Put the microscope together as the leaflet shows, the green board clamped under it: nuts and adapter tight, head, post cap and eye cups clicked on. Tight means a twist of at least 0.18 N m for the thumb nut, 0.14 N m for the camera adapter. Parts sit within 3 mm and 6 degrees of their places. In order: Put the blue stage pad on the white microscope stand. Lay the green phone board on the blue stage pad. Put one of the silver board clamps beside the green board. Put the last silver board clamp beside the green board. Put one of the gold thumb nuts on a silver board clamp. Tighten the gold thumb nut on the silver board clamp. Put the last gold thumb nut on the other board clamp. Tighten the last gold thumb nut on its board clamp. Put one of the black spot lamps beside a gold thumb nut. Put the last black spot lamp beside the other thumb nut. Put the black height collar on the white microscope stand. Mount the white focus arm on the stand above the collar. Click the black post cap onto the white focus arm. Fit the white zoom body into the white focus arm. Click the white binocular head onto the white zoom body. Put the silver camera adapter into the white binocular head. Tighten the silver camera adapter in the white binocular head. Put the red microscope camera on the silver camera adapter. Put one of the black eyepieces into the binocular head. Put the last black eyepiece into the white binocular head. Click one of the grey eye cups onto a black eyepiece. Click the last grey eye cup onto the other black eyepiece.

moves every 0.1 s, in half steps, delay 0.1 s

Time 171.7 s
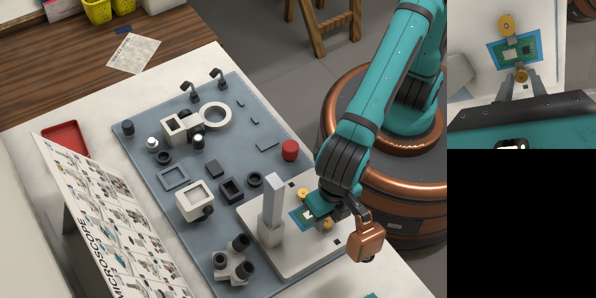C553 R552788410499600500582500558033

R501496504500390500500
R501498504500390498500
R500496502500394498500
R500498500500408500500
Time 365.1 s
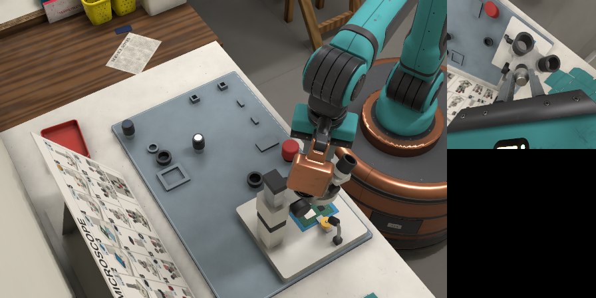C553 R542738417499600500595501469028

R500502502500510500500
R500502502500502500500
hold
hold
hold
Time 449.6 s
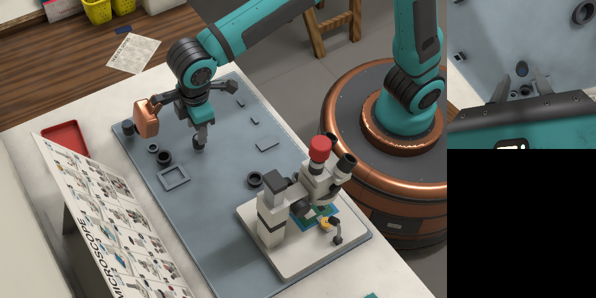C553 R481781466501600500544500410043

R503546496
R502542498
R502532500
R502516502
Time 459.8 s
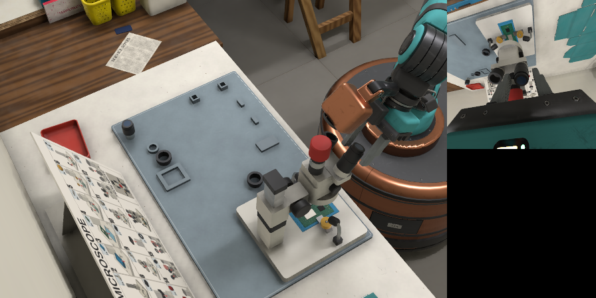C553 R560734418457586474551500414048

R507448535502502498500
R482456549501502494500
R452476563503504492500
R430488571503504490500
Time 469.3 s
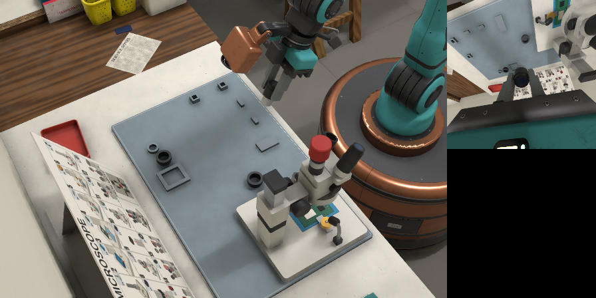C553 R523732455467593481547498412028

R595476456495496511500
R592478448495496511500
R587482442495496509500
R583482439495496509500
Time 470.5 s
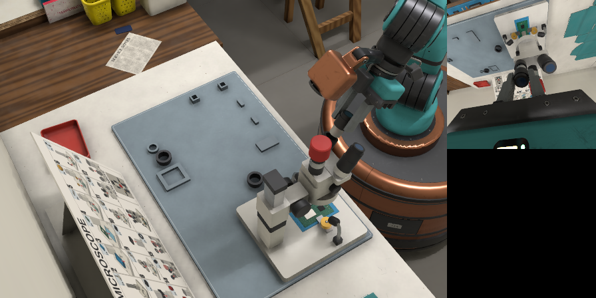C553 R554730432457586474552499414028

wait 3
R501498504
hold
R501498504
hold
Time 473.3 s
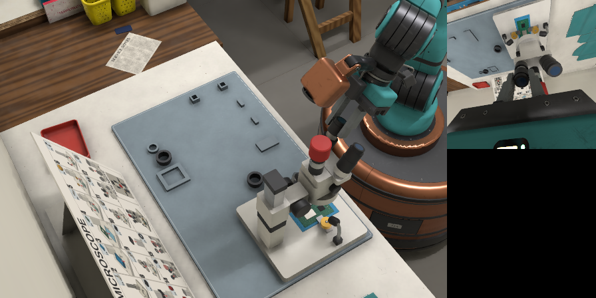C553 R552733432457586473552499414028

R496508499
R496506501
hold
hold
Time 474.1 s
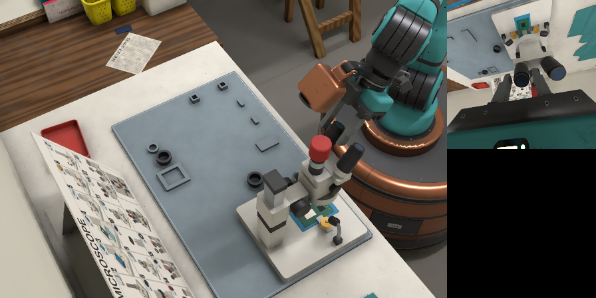C553 R550736431457586473552499414042

hold
hold
R502498502
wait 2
R507484505500500500504
R513472510500500500503
R524454515
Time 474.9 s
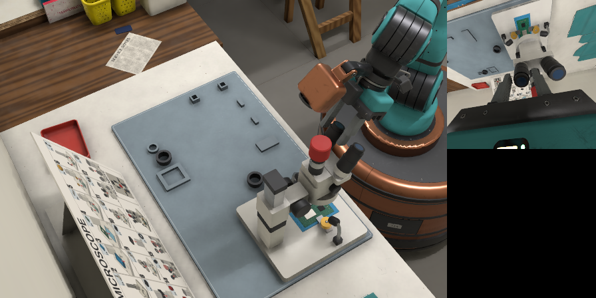C553 R551735431457586473552499414046

R525448523
R509452535501502496500
R483464553503504490503
R454486564506506483500
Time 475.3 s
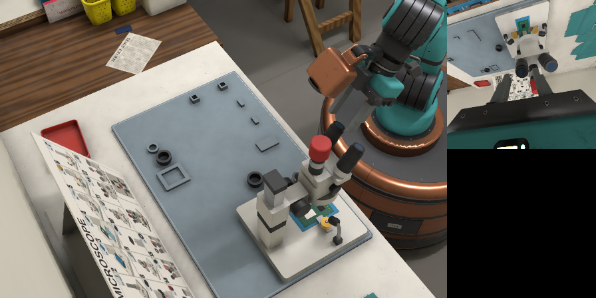C553 R554728434457586474552499414045

R436504571508506481500
R424522568510506481500
R419532559511508478500
R416548539513508476500
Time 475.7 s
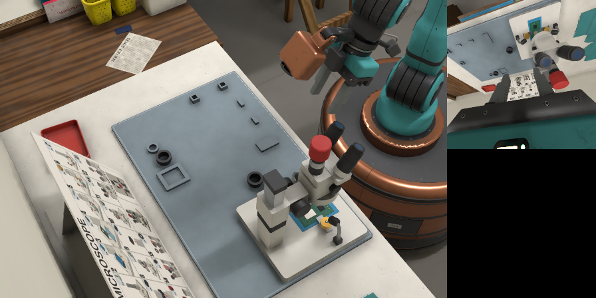C553 R544727446466592478549497413048

R414566519513508474505
R419578498515508474500
R428582487515508474497
R435580478515508476500
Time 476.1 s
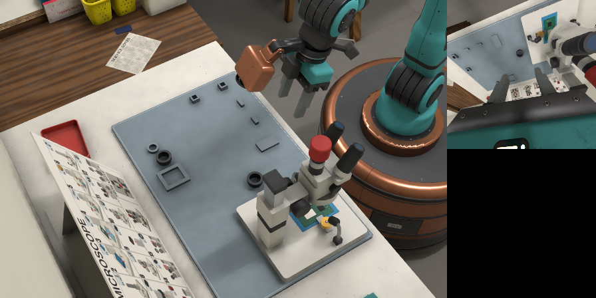C553 R529738450480597487544497410053

R439580478515508476500
R445584477513506478500
R453592480512506482500
R470600484507504489500
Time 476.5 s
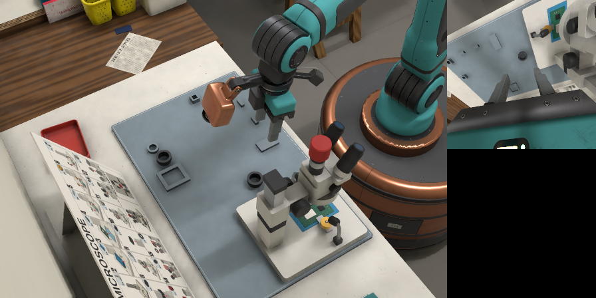C553 R518752446495600497539499408051

R485604490505502493500
R496600497
R502596500
R504582499
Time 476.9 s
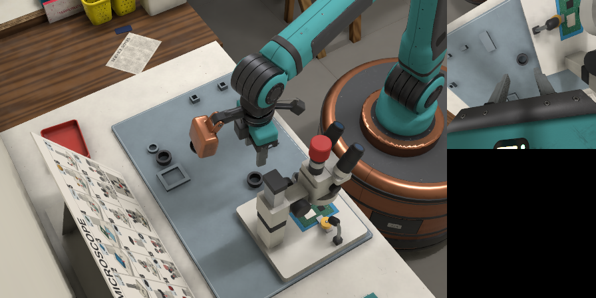C553 R514771443501600501538500407051

R504568498
R502552498
R502538500
R502522502
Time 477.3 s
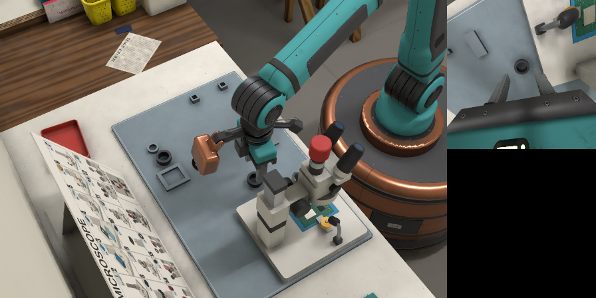C553 R514784443500600501538501407051

hold
hold
hold
R500506502
R500516502500500500503
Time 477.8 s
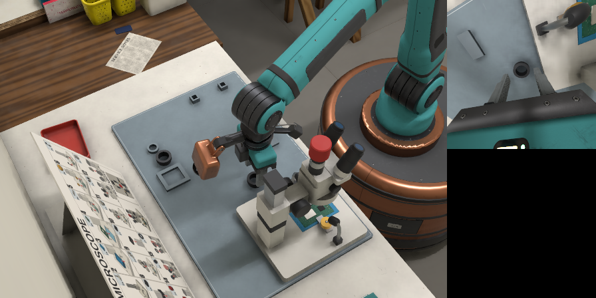C553 R514787443500600501538501407051

R502528502
R502530502500500500496
R502528502
R500522502
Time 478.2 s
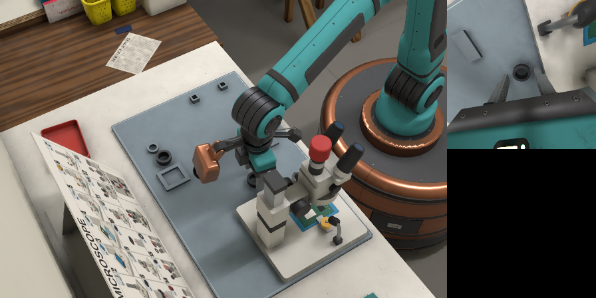C553 R514792443500600501538501407048

hold
hold
hold
R502498500
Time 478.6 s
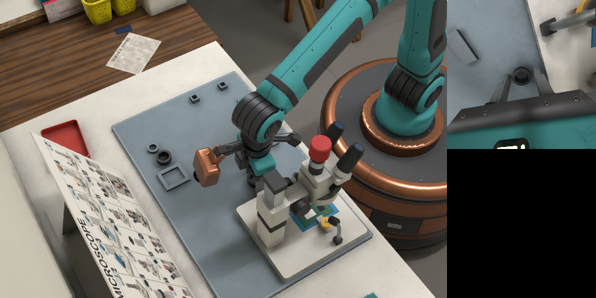C553 R514795443500600501538501407048

hold
hold
R500498502
R500498502498500500460
R500498502498500500460
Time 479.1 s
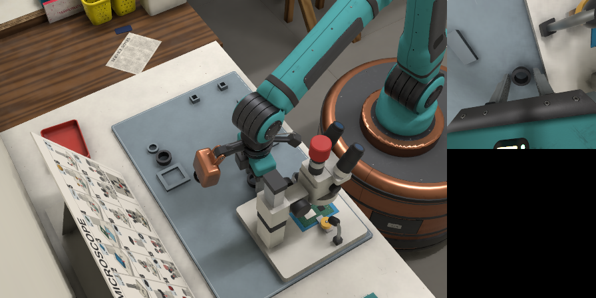C553 R514795443500600501538501407048

R502498502500500500460
R502498502500500500490
R500498502500500500490
R500498502500500500490
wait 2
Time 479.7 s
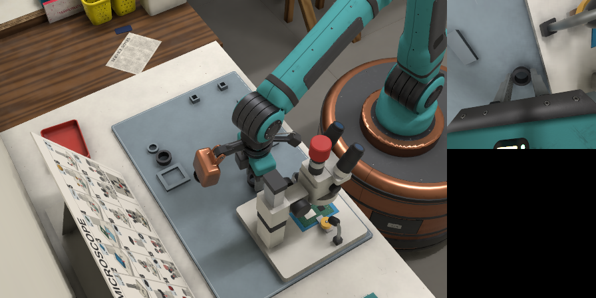C553 R514795443500600500538500408036

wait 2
R500484502
R500468502
R500446502
R501432504
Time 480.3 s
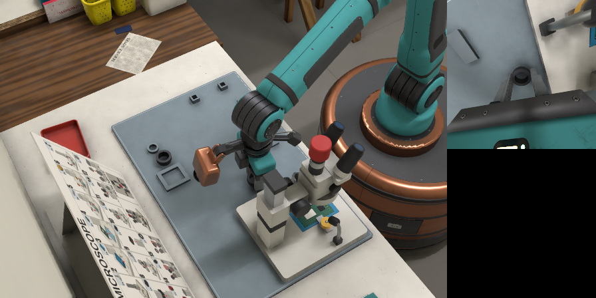C553 R514793443500600501538500407036

R500416502
R502406504
R502396504
R505390507498500502500
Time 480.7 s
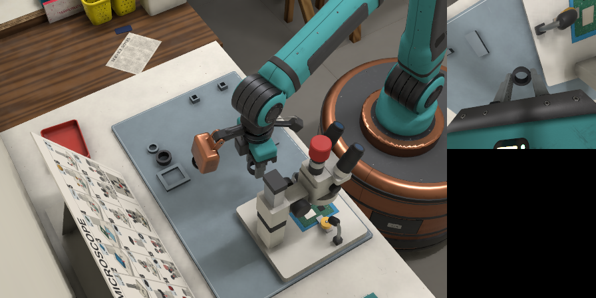C553 R514780443500600500538500407036

R513388510497498504500
R524390515493498509500
R537396518492496515500
R547400520488494520500
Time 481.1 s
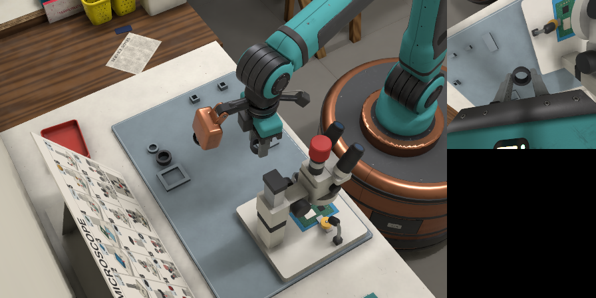C553 R516761444498600499539500408036

R555406521487492524500
R557410523485492524500
R557414521485492526500
R559414521487492526500
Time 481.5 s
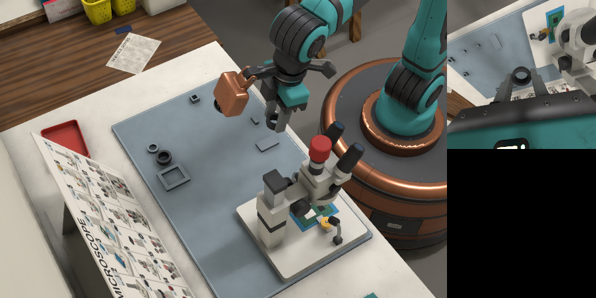C553 R525744448485598491542498409036

R567416516487492526500
R572416509487492526500
R577428486489494524500
R578444462490494519500
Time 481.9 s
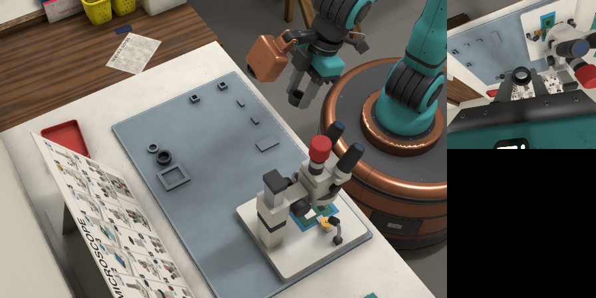C553 R536730451470594482547498412036

R575464438494496513500
R573478426495496509500
R572488420497498506500
R574494418497498506500
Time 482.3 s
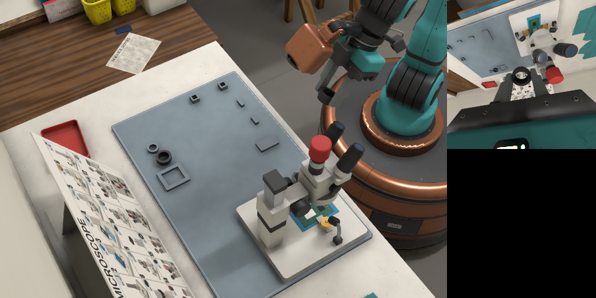C553 R549722442462589477550499413036

R570496420497498506500
R563498425497498506500
R540510436497498504500
R522524451
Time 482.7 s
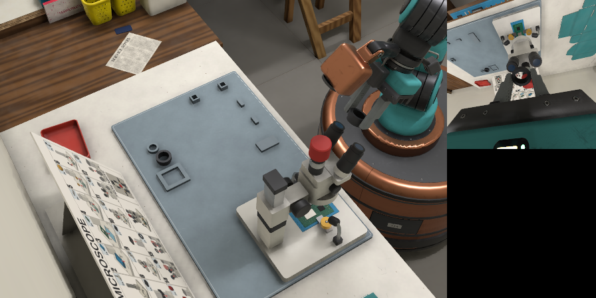C553 R561722428458587476550500414036

R502530471498498500500
R494528485
R493516495
hold
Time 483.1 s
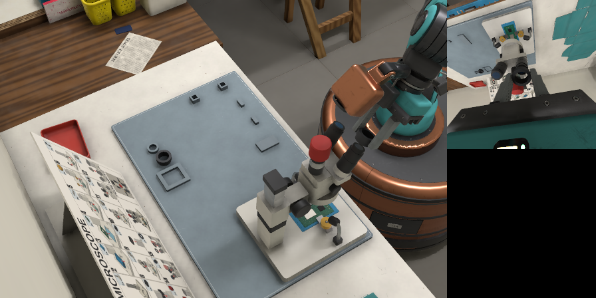C553 R563726421457587474551500414036

hold
R501498504
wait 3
R500500502
R500502502
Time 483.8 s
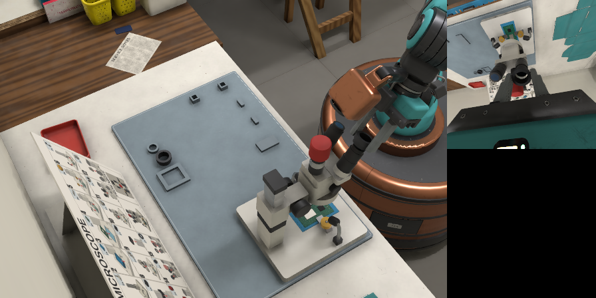C553 R562728420457587474551500414036

hold
hold
hold
R500500502
R500502500
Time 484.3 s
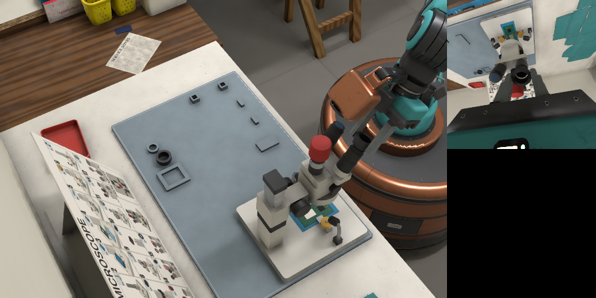C553 R562728420457587474551500414036

R498504498
R498506498
R498504500
hold
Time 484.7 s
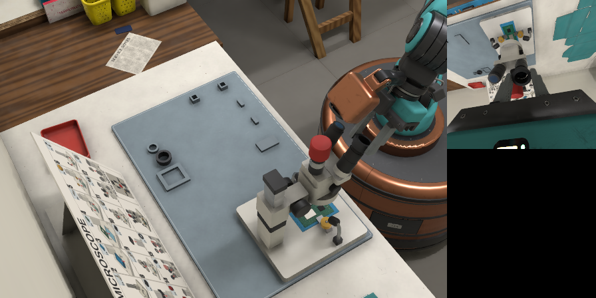C553 R562729420457587474551500414036

hold
hold
hold
R500500502
R498502500
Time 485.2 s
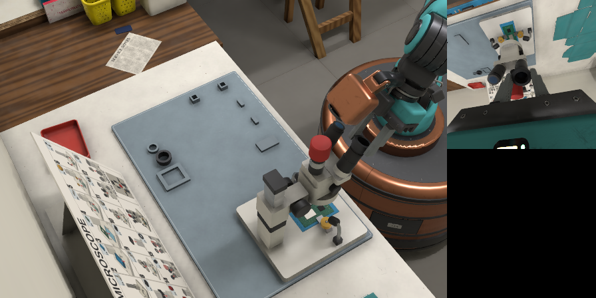C553 R562730419457587474551500414036

R498504500
R498504500
R498504502
hold
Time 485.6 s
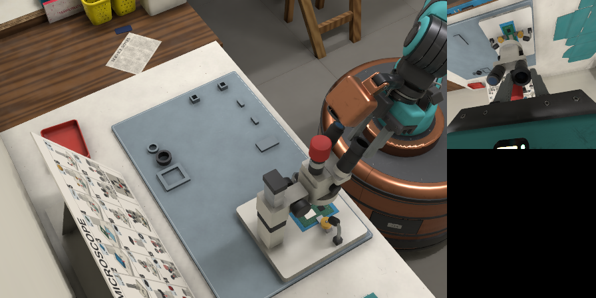C553 R561731419457587474551500414036

R498502500
R498502500500500500500
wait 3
R498504500
R498506500
hold
R496506499
hold
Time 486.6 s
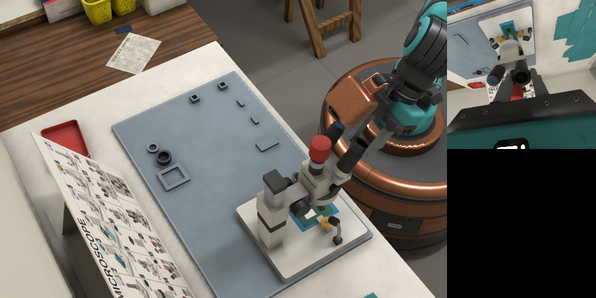C553 R561731419457586474551500414036

hold
R500502500
R502498502
R502496504
R504494503
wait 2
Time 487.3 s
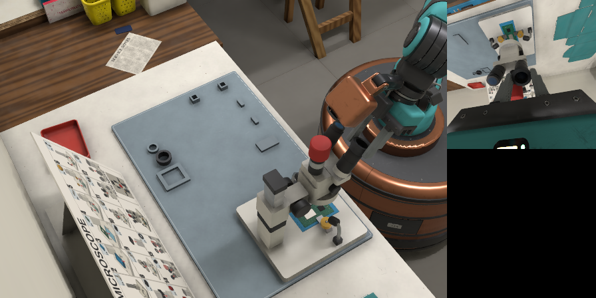C553 R561731419457586474551500414036

hold
R502496504
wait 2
R500500502
R500502502
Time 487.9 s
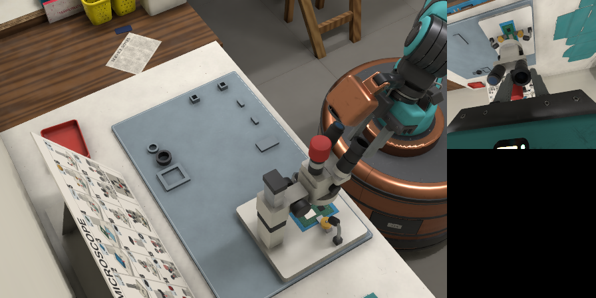C553 R561730419457586474551500414036

hold
hold
hold
R502498502500500500514
R502498502500500500512
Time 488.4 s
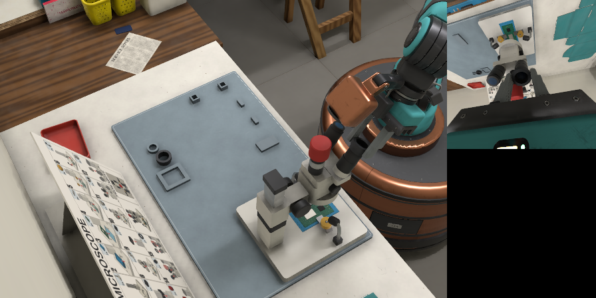C553 R561731419457586474551500414036

hold
hold
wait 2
R507486507
R513474510
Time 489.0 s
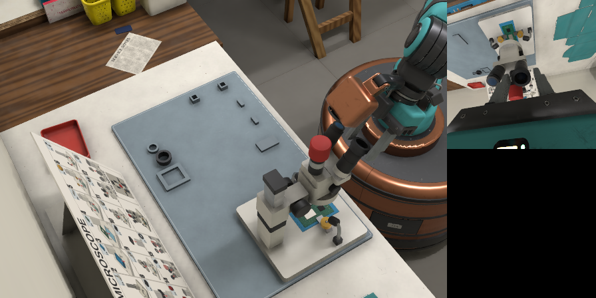C553 R561731419457586474551500414048

R520454518
R521446524500500498500
R501456542499504496500
R474476562499506494500
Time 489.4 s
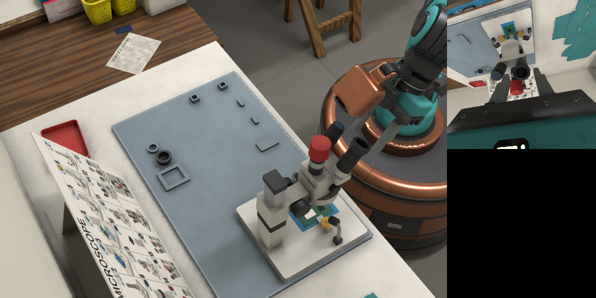C553 R564725421457586474551500414048

R447494577501508492500
R434500583501510490504
R428500582501510490500
R426500580499510490500
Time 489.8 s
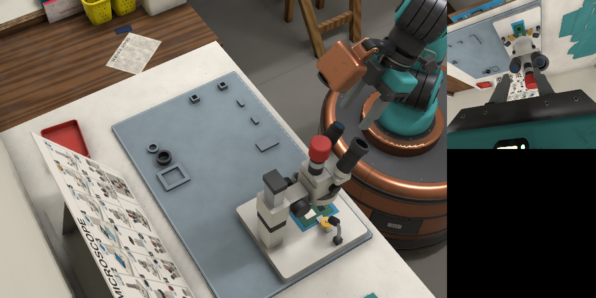C553 R557722432460588476548498412051

R423502578499512490497
R421506577499516490500
R420512569498520488500
R419518557498524486500
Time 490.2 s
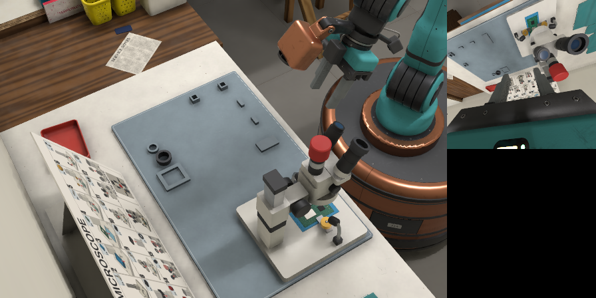C553 R544723446464591478541494409049

R413524541496530482500
R407530530496536482500
R406536518495538480500
R409538514498540482500
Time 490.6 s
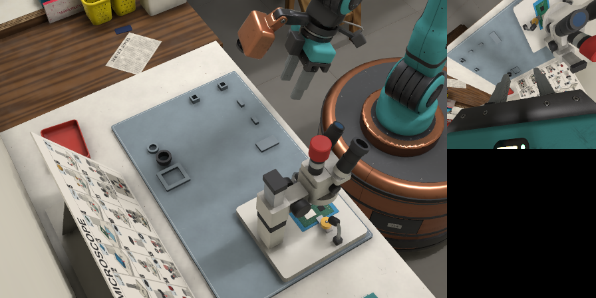C553 R528727454470594481524488404049

R410540507498540482500
R412542507498540484500
R412542507498540484500
R412540507500540484500
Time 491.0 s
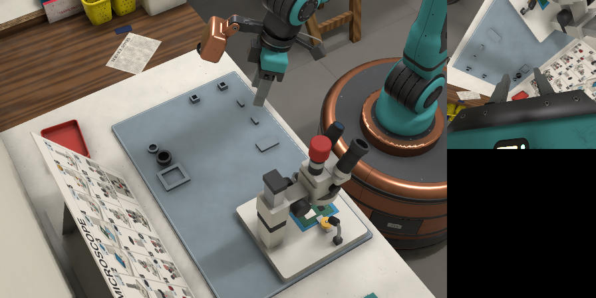C553 R512735455477596485499485401049

R412540509500540484500
R414542507500540484500
R416542509500540486500
R418540506502540486500
